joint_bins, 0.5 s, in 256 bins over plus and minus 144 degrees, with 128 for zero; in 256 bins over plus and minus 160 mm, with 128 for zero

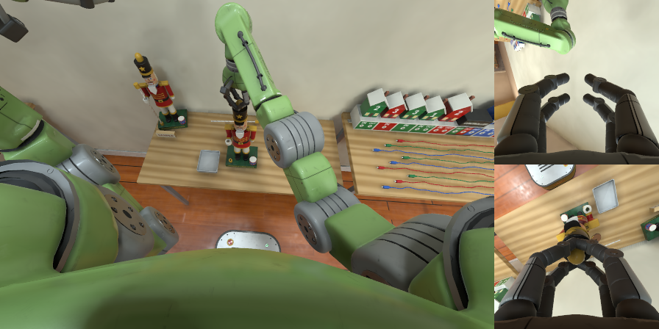R joints -29 35 61 14 56 -143 16, 572 72 423, 0 -1 -100, 36 93 -1, 0, tips 19 -4 145, 18 3 144, -18 3 145, -18 -3 145. L joints 49 8 96 68 138 -137 -58, 434 238 821, 73 -61 -30, 67 72 19, 22, tips 18 19 146, 18 -19 147, -18 -18 146, -18 19 147. Torso joints 823. Base. Camera 95 7 928, 43 3 -90, 8 -100 0

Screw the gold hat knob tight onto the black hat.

128 129 129 126 128 129 175 0 128 128 128 128 128 128 128 128 128 128 128 128 128 128 128 128 128 128 128 45 128 128 128 128 128 128 128 128 128 128 128 128 128 128 128 128
